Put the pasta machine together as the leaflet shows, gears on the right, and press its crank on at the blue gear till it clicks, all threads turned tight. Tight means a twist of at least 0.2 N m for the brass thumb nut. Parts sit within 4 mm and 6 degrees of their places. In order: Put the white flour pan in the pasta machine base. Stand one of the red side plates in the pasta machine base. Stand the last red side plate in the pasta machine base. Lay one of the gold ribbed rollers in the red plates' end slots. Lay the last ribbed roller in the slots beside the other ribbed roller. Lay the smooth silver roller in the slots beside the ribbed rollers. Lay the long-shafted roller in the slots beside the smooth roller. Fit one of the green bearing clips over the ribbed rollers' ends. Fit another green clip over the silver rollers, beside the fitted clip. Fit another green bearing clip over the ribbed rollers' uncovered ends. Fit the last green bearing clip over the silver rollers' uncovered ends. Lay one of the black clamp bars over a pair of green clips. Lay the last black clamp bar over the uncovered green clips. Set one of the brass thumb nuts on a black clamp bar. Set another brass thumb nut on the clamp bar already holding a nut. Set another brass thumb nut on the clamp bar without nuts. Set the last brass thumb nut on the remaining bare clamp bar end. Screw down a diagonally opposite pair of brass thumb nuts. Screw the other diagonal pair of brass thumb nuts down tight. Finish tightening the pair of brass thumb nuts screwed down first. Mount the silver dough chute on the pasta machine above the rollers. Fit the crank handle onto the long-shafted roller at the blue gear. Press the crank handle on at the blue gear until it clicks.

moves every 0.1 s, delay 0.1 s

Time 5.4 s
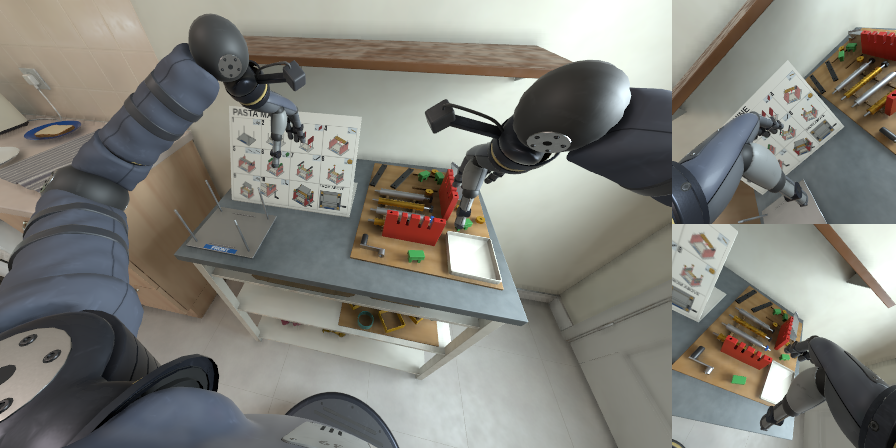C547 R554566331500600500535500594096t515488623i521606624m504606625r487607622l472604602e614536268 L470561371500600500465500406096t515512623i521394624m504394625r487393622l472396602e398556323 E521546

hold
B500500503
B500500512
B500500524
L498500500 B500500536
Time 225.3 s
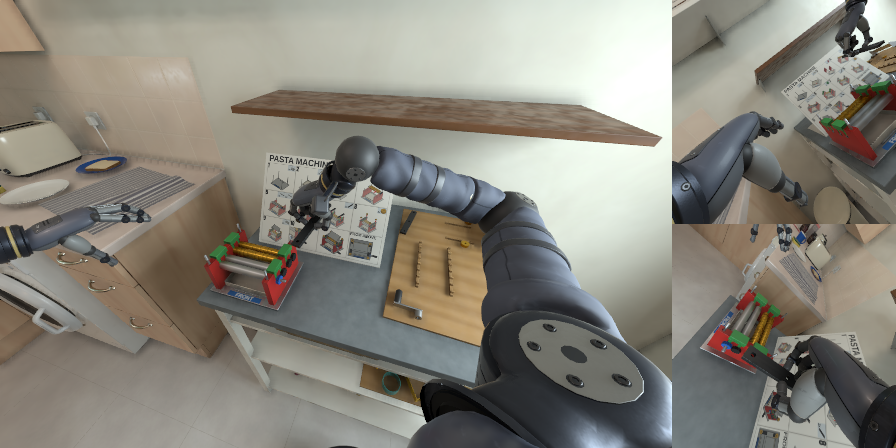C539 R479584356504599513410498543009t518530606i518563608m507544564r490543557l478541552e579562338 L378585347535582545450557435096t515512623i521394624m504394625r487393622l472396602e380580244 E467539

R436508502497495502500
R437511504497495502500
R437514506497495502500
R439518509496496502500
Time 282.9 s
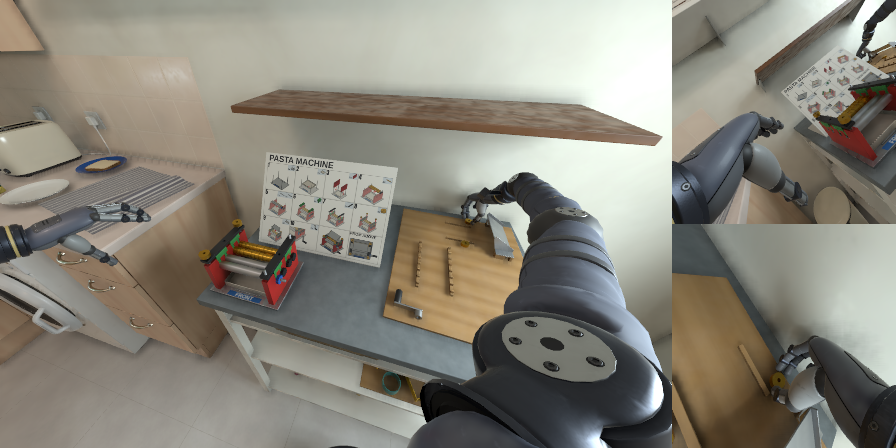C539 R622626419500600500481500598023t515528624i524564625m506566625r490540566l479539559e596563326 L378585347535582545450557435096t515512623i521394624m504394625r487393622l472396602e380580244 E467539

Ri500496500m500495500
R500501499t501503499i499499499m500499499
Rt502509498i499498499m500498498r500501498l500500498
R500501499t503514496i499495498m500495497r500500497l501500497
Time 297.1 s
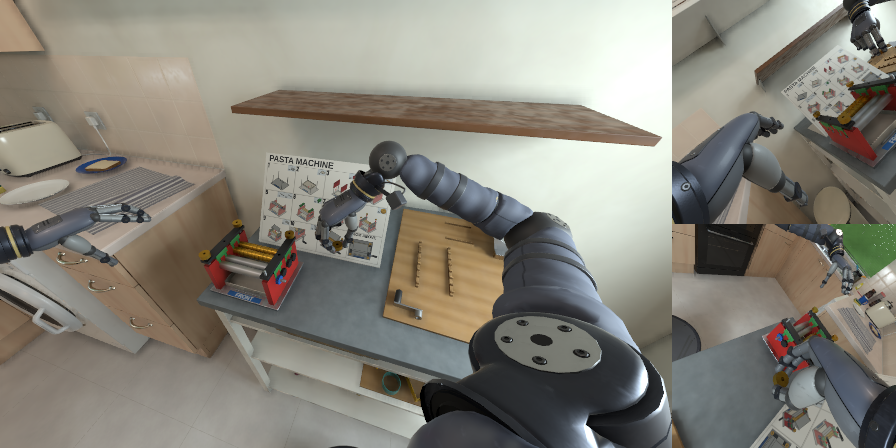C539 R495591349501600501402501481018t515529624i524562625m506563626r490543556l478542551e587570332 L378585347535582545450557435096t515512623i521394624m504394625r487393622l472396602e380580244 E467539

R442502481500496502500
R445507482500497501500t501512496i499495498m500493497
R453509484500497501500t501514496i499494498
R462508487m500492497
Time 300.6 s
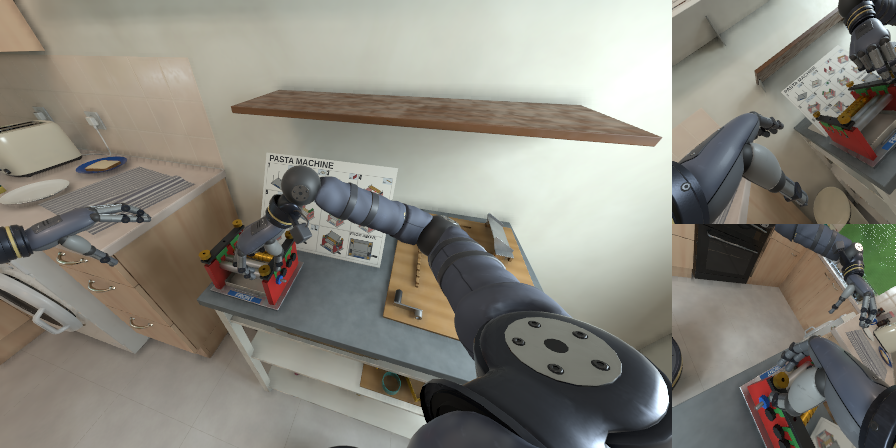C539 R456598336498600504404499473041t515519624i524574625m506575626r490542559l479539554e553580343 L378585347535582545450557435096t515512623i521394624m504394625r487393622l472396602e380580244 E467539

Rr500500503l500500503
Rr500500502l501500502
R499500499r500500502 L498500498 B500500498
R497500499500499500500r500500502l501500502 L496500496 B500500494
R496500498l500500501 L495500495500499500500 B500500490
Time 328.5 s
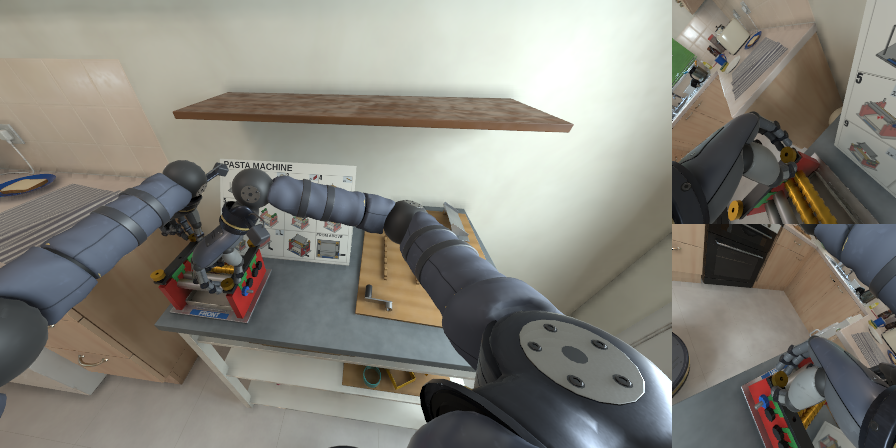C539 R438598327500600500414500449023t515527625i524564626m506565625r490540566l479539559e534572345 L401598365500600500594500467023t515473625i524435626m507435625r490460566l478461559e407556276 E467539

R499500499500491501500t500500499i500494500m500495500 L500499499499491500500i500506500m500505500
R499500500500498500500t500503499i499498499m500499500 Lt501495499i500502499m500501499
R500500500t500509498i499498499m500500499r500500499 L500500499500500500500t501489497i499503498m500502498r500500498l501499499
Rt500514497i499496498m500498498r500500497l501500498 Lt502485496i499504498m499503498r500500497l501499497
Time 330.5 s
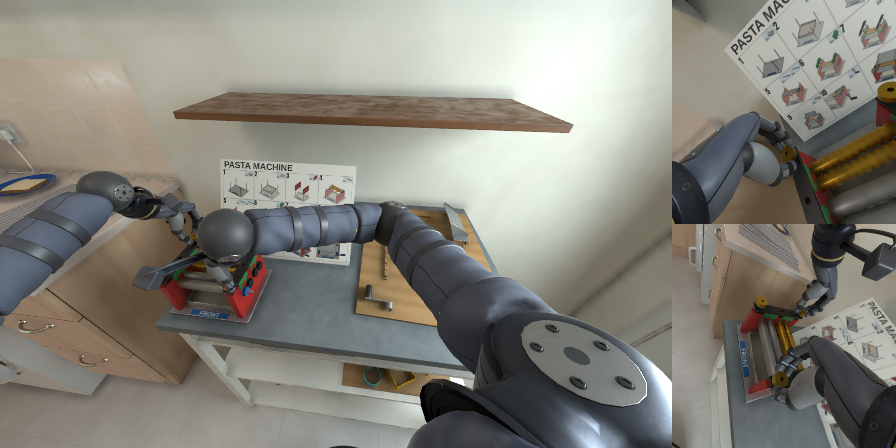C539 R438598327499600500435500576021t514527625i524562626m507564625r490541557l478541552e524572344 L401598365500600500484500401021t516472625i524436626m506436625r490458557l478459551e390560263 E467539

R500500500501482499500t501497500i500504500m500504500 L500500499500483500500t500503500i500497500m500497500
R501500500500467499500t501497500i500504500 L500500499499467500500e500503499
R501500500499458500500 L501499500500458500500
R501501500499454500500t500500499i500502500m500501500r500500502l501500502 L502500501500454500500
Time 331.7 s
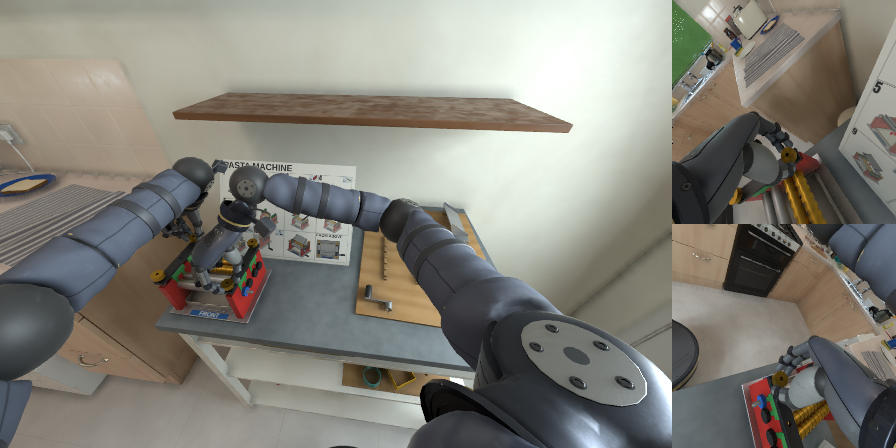C539 R438598327499600499421499438020t515528625i524563626m507564626r490540565l479539559e531571345 L401598365500600500598500479020t514472625i524437626m506437626r490460566l479461560e413554279 E467539

Rt500508498i499498499m500498499 Lt502490497i499505498m500503498r500500498l500500498
Rt500514496i499498498m500498498r500500498l500500498 Lt502485496i499507498m499504498r500500497
Rt500513497m500497499r500500497l501500497 Lr500500497l501500497
R499500500500502500500i499497499 L500500500500502500500m500505498r500500497
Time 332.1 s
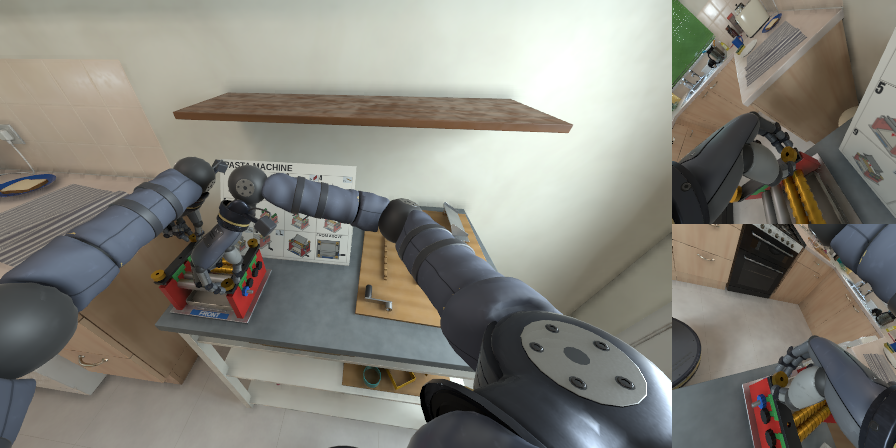C539 R438599327500600500422500438018t516529624i524562625m506563625r490540564l479539558e531571345 L401598365500600500598500479018t514470624i524437626m506438625r490460564l479461558e414554279 E467539

R499500500500512500500t500510498m500496499r500500497l501501497 L499500500500511500500t503488497r500500497l501500498
R499500500500524500500i499496499r500500497 L499500500500523500500r500500497l500500498
R499500500500536500500t500511497m500495498l500500498 L500500500500536500500
R499500500500544500500t500512497r500500497l500500498 L500500500500545499500t501487496r500500497l500500498e458503473
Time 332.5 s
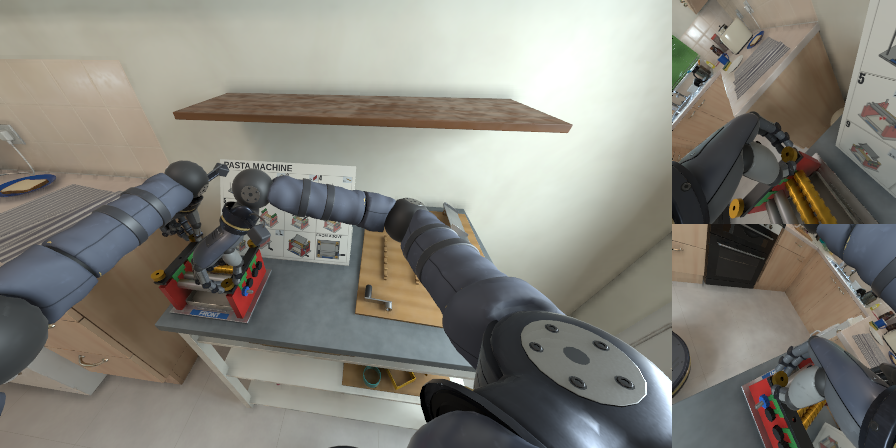C539 R438599327500600500409500459018t515529625i524562625m507563625r491540561l479540555e534571346 L401598365499600500590500456018t515471625i524437626m506439625r491460561l479461555e408555276 E467539

R499500500500548500500t501513497i499495499m499494498l500500498e506499501 L500500500500548499500
R499500500500549500500r499501497l500501498 L500500500500549499500i498508497r500499498l500499498
R500500500500548500500 L500500500500548499500e480507483
R500500500500546500500t501513496l500501499 L501500500500545499500
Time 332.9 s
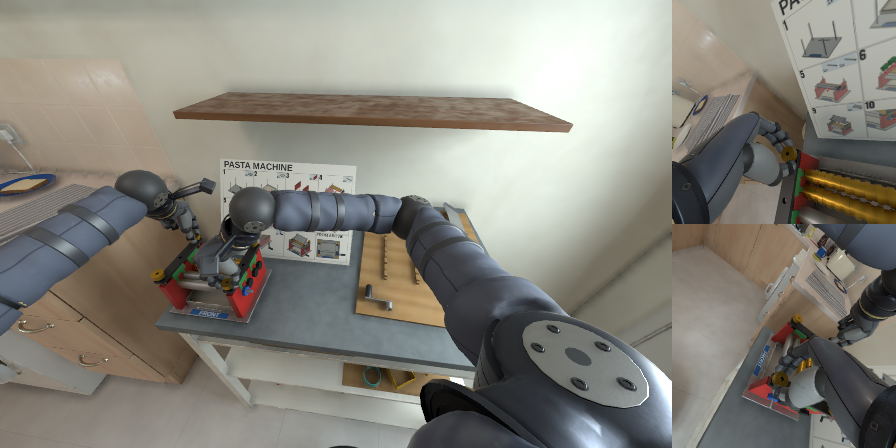C539 R438598327500600500404500529018t515529625i524561625m506563625r490541557l479541552e537569346 L401598365500600499539500408017t515470624i524437626m507438625r491460558l479460553e392557265 E467539

R500500500500542500500t501509497i500497499m500496498 L501500500500541499500t500492498i499506498m500503499r500499499l500500499e496505494
R500500500500532499500t500503500i500499500m500499500 L501500500501532499500t500498500i500502500m500501500r499500500l500501500
R500499500501520499500t500499500i500501500m500501500r500500501l500499501 L501500499501520499500t500501500i500499500m500499500r500501500l500500501
R501500500501503499500t501498500i500503500m500502500 L501500499500502500500t500502500i500498500m500498500l500500501
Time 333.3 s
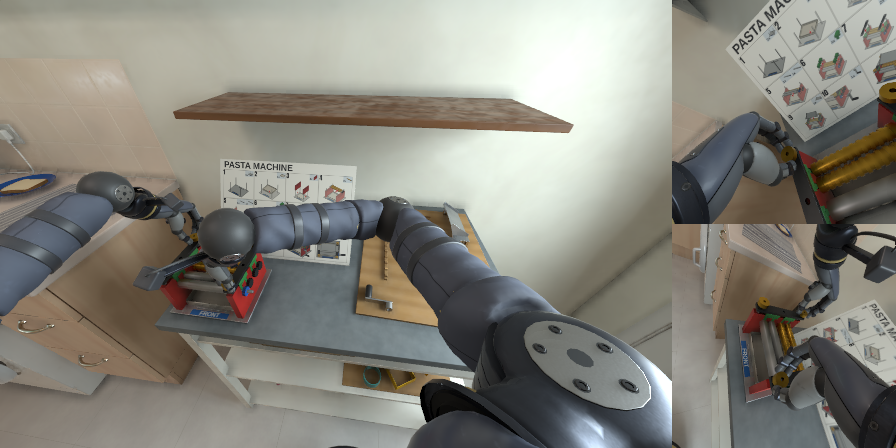C539 R438598327499600500433500574019t514528625i524561626m506563626r490541557l478541552e527569345 L401598365500600501486501401019t515471625i524436626m506438625r490459558l479460552e390559263 E467539

R501500500500486499500t501497500i500504500m500503500 L501500499499486500500t500503500i500497500m500497500
R501500500499470499500t501496500i500506500m500504500 L501500500499470500500t500504500i500495500m500495500r500500501e501504501
R501500500500459500500t500498500r500500503l500500502 L501500500500459500500i500497500r500500502l500500502
R501501500500454500500r500500504l501500503 L501500500500454500500r500499505
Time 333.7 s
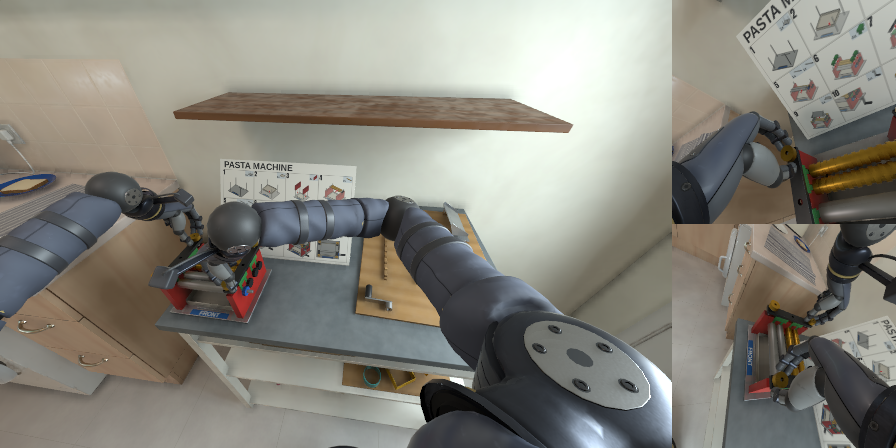C539 R438598327501600500411500545029t515524625i524567625m506568626r490541559l478540553e533569346 L402598365501600500522500403028t515475625i524431626m506432625r491460559l478460554e390560263 E467539

R501500500499452500500e519497502 L499499501500452501500i500501500r500500504l501502503
R500500500499451501500t500501500r500500502l500500502e512494502 L500499501500451501500r500501503l501502503
R500500501499452501500r500500502l500500502 L500500500500452501500r499500502
R500499501499455501500t500507500i500495500m500495500r500499504l500499504 L500500500499455501500t500494500i500508499m500506500r499500503l500499503
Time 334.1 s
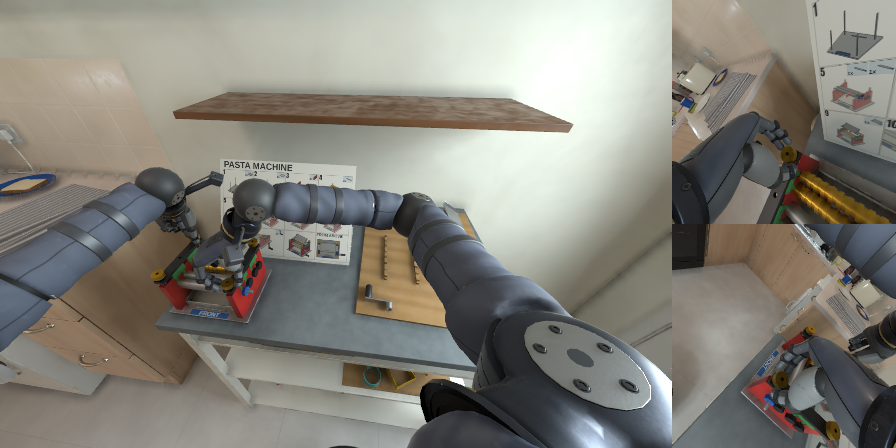C539 R438598327501600500403501475029t515525625i524568625m506568626r490541562l478540556e537568346 L401598365500600501581500441029t515475624i524432626m506431626r490460563l479462557e400557272 E467539

R499499499499462501500l501499503 L500500500499462500500e541489524
R499500499500473501500t500507500i500495500m500494500 L500500499499472500500t500495500i500507500m500506500
R500500499500486500500t500501499i500494500m500494500 L500499499500485501500t501500500i499500500m500506500
Ri500494500m500499500 L500499499m500506500
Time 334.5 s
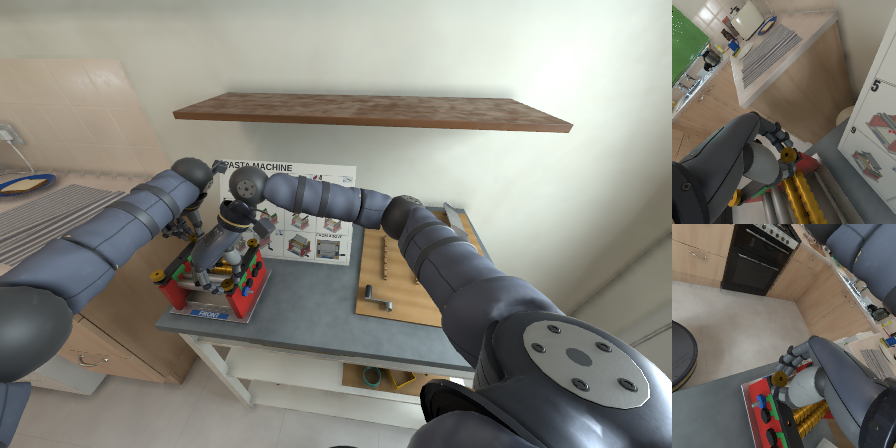C539 R438598327499600500421499439020t516529626i524563626m506563626r490540566l479539559e532569346 L401598365500600500598500478020t514472625i525437626m507437626r490460566l479461559e413555278 E467539

Rt500507498i499499499m500497498 Lt502494499i499505499m500502499
R500500500500500500500t500513497i499499499m500496498r500500499l500500499 Lt501488497i499507498m499502497r500499498l500500498
Rt500516497i499498499m500496498r500500497l500500497 Lt500489498i500505499m500501498r500500497
Rt500513497l501500497 Lt501489497i499506498m500502498r500500497l501500497
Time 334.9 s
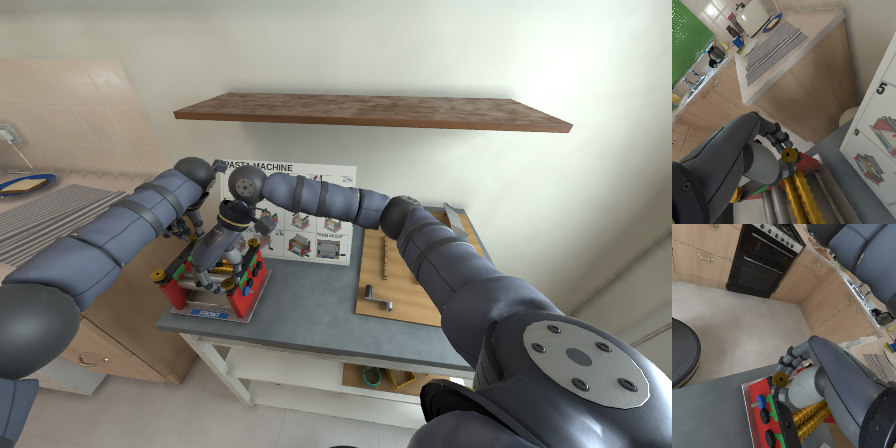C539 R438598327500600500422500438018t516529625i524562626m506563626r490540565l479539559e531569346 L401598365500600500598500480018t514471625i524438626m506439625r490460565l478461558e414555279 E467539

Rm500495498r500500497 Lm500503499r500500497
Rt500513496i499495498m500494497r500500497l501501498 Lt502491498r500500497l501499498
R499500499500508500500t500515496m500493497l500500498 L500500500500508500500r500500497l500499498
R499500499500520500500i499495498r500500497l500500498 L500500500500520500500r500500497l500500498e473498487
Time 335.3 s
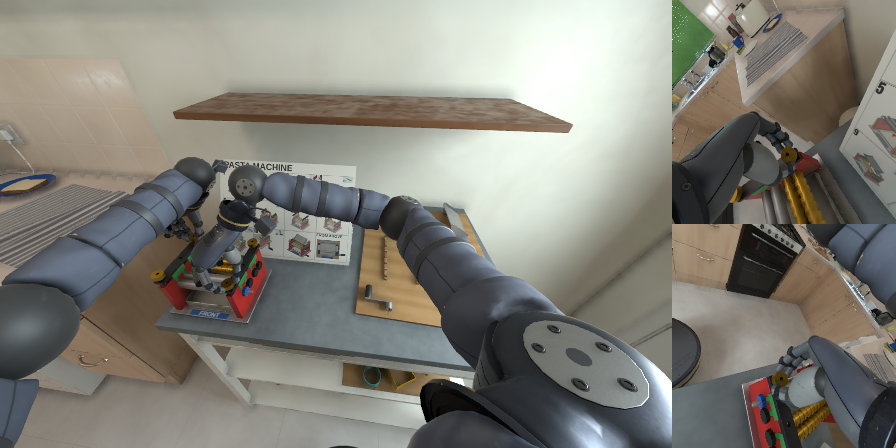C539 R438598327500600500421500439018t516529625i524562625m506563625r490540561l479540555e531569346 L401598365500600500598500478018t514471625i524437626m506439625r490460561l479460555e414555279 E467539

R499500500500532500500l500500498 L500500500500532499500t502489497i499507498r500499497l500500498
R500500500500541500500t501515496r500501497l500501498 L500500500499541499500t501490497l500499498
R500500500500546500500l500501498e507498500 L500500500500546499500
R500500500500548500500 L500500500500548500500
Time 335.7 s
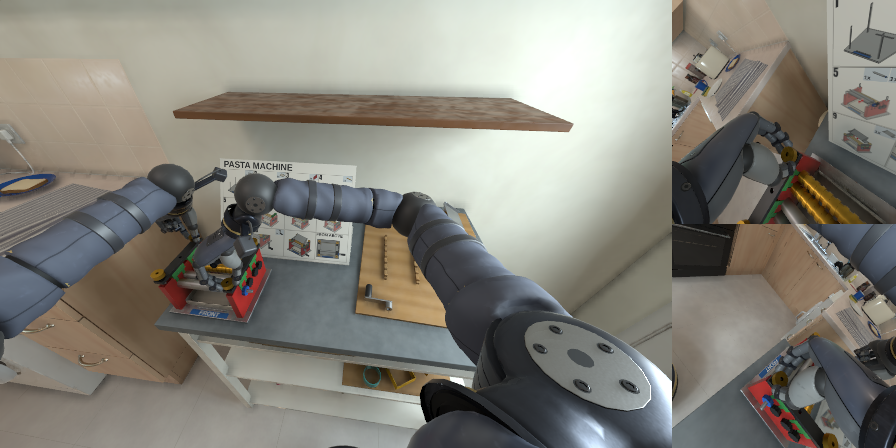C539 R438598327500600500401500486018t515530625i524562625m506563625r490540558l479540553e537568346 L401598365500600499574500433018t514471624i524437626m506439625r490459558l478459553e401555272 E467539

R499500500500549500500 L500500499500548500500t501489498m500504499r500499499l500499499
R499500500500547500500r500501499l500501499 L501500499500546499500t501488497i499508498e484505485
R500500500500544500500t502513497i499496499m500494498 L500500499500544499500t501489497
R500500500500536500500t501506499i500498500m500497499 L500500499501536499500t501496499i499504499m500502499
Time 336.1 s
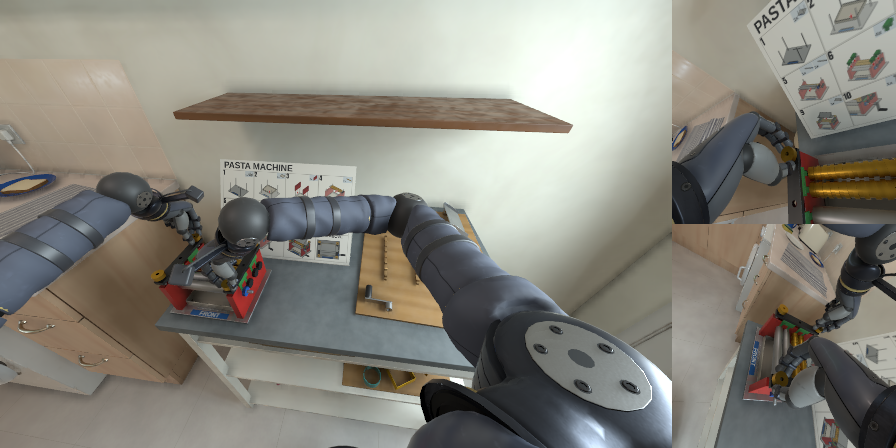C539 R438599327500600499415500553018t514530625i524561625m506563625r490541557l478541551e533568346 L401598365499600499513500401017t513470624i524437626m506438626r490458557l478458552e390558263 E467539

R500500500501526499500t500499500i500501500m500501500r500499501l500499501 L501500499500526499500t500501500i499500500m500500499r500501501l500501501
R500500499501510499500t500499500i500502500m500502500 L501500499500509499500t500502500i500499500m500499500
R500500499500493499500t501498500i500503500m500503500 L501500499500492500500t500503500i500498500m500497500
R501500500500476499500t501497500i500504500m500504500 L501501499499476500500t500504500i500496500m500496500e499501500
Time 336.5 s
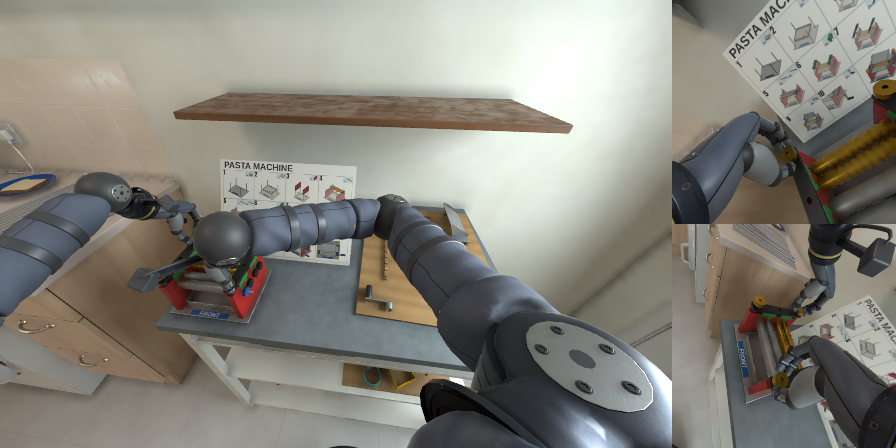C539 R438599327499600500433499574022t514527625i524563625m506565626r490540557l478540552e525568345 L402598365500600501486501401021t514472624i524435626m506437626r490459558l478459552e390560263 E467539

R501500500500463500500t501496499i500504500r500500502l501500502 L501500500499463500500m500496500e503502503
R501501500499456500500t500498499r500500504l501498503 L501500500500456500500
R501500501499453500500i500502500r500499504l501499505e524495503 L500499501500453500500i500498500r500500501l501500501
R501499501500453500500t500501500r500500505 L499499501500453500500t501500500i500499499r500500502l501501504
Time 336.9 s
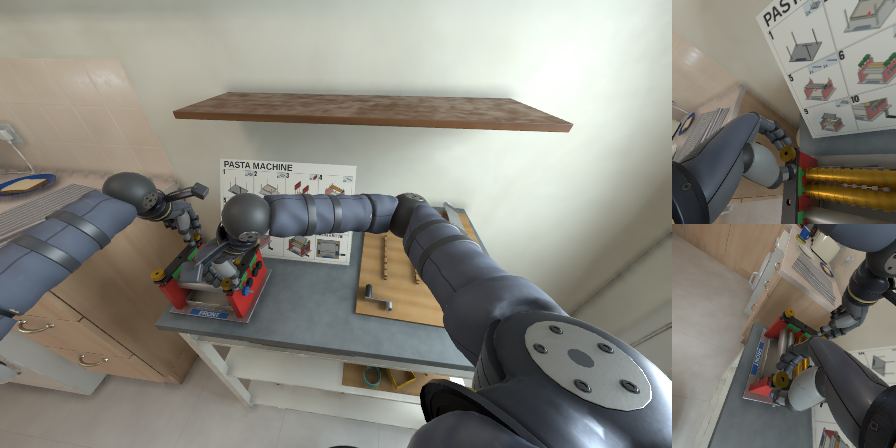C539 R438598327501600500404501528029t515524624i524567625m506568626r490540560l479539555e534568346 L402598365501600500540500408028t513475624i523431626m506432626r490459558l478459553e391560263 E467539

R500499500500453501500l500500503 L500500500499453501500i500500499r500499504
R500500500499453501500t500502500i500499500m500498500r500501504l500500503 L500500499499453501500t501497500i500504500m500502500r500500507l500502506
R500500500499459501500t500505500i500495500m500494500l500500502 L500500500499458501500t501494500i500505500m500506500e541489525
R499500500499467501500t500505500 L500500500499466501500i500506500
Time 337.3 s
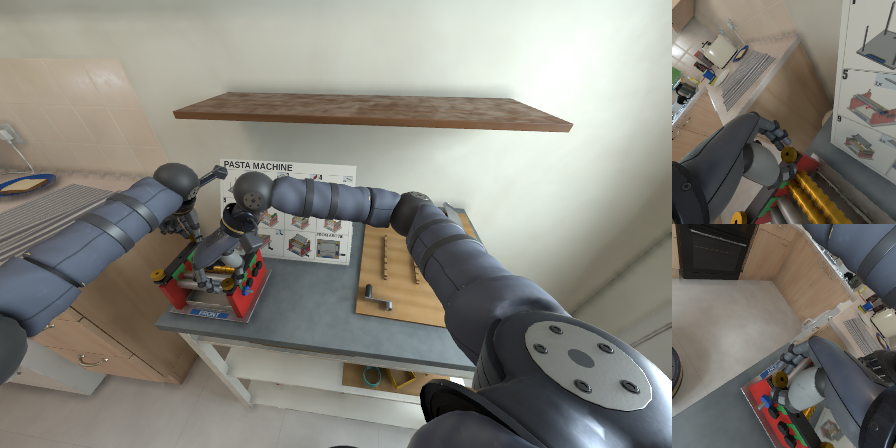C539 R438598327500600500408500460027t515526624i524567625m506567626r491540566l479539559e536567346 L402598365501600501589500455026t514474624i524433626m506433626r490459564l478461559e403557273 E467539

R499499500500479500500t500505500i500495500m500494500 L500499499499479501500t500498500i500506500m500506500e529491515
R500499499500491500500t500499500i500495500m500494500 L500499499500491500500i500501500m500502500
Rt500502499i500499500m500498499 L499500499500498500500t501494498i500502498m500503498l501499499
Rt500508498i499498499m500497498r500500499l500500499 L500500499t502489497i499504498m500504497r500500497l501499498
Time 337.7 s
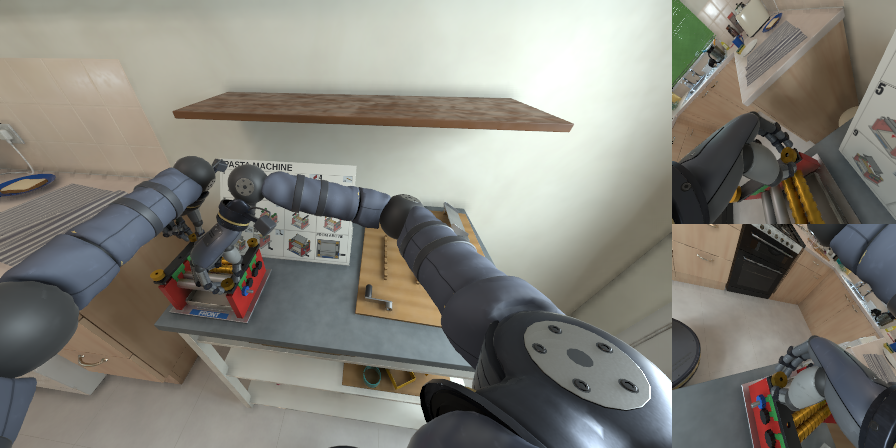C539 R438598327500600499422499438020t515527625i524562626m506561627r491541566l479539560e532568346 L401598365500600500598500480020t514472625i524437626m506438626r490459566l478461560e415554279 E467539

Rt501512497i499498499m500497498r500500497l501500497 Lt502486496i499505498m500505497l501500497
R500500500500508500500t501509498i499498499 L500499500500508500500r500500497l501500497
R500500500500520500500t501509498i499497499m500496498r499500497l501500497e512494502 L500499499500520500500t501488497r500500497
R500500499501532499500r499500497 L500499499500532500500r500500497l500500498
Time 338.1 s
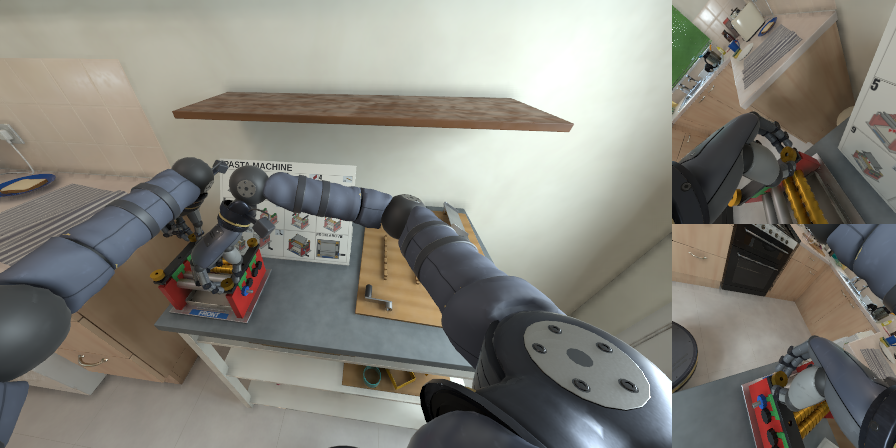C539 R438598327500600499416499445019t515529624i524563625m506562626r491541564l479539557e532569346 L401598365500600500596500472018t515470624i524437625m507439625r490460562l479461557e413554278 E467539

R500500499501541499500m500495498r500500497l500500498e516496502 L500499500500542500500i499506499r500500497l500500498
R500500499500546500500t501509498i500496499r500500497l500500498e505514498 L500499500500547499500
R500500499500550500500t501511498i500495499l500501498e494519496 L500499500500550499500m499504499r500499497l500499498
R500500500500551500500t502512497m499494497r500501497l500501498 L500499500500550499500
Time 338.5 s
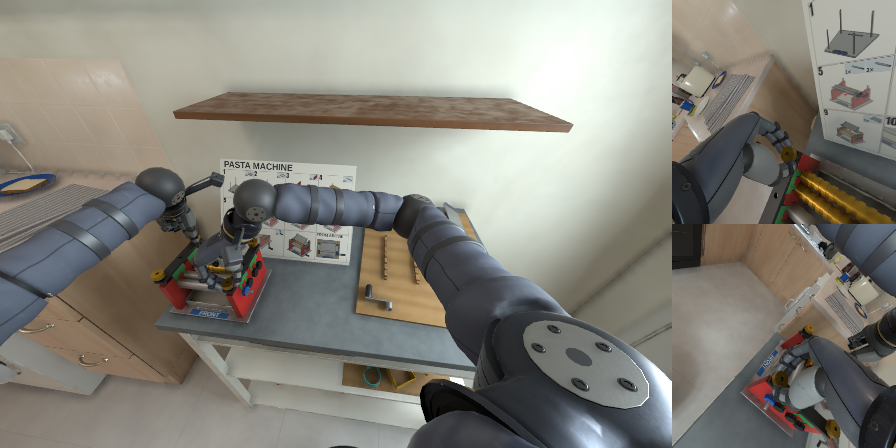C539 R438598327501600500400501504019t514529624i524563625m506562626r490540560l479539554e538569346 L401598365500600499561500420018t515470624i524436626m507438625r491460559l479461554e397556269 E467539

R500500499500548500500l500501498 L500499499501547499500e483503484
R500499499500544500500t502510498i499496499m500494498e473496498 L500500499501544499500t500491497i499506498l500500499
R500499499501535500500t501504499i499498499m501498499r500499500l501500500 L500499500501535499500t500497499i500503499m500502499
R500499499501524500500t500499500i500501500m501501500r500499501l500500501e479495497 L500499500501524499500t500501500i500500499m500499500r500500501l500500501
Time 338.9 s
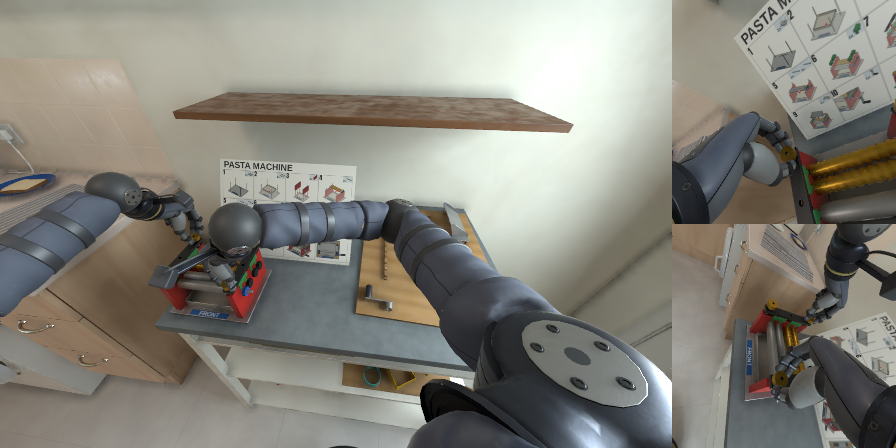C539 R438598327499600499425500566018t514529625i524563625m506562625r490541558l479540552e529571345 L401598365500600500497500400018t515470624i523436626m506438625r491459557l479460552e390558262 E467539

R500500499500508499500t500498500i500502500m500502500 L501499499500508500500t500502500i500498500m500498500l500500501
R500500499500491499500t501497500i500503500m500503500r500500501 L500499499500491500500t500503500i500497500m500497500
R500500500500474499500t501496500i500504500m500504500 L500500499500474500500t500504500i500497500m500496500e498503498
R501500500500462500500 L500500499500462500500t500502500m500496500e502505502
